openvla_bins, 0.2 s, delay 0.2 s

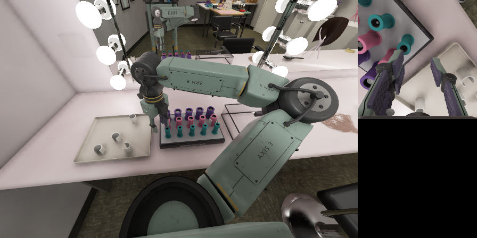R -81 26 506, 1 65 76, -63 59 -51, 43. Base. Head -6 49. Camera 534, 0 -66 -75

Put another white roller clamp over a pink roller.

94 142 127 128 110 108 91 128 128 128 128 128
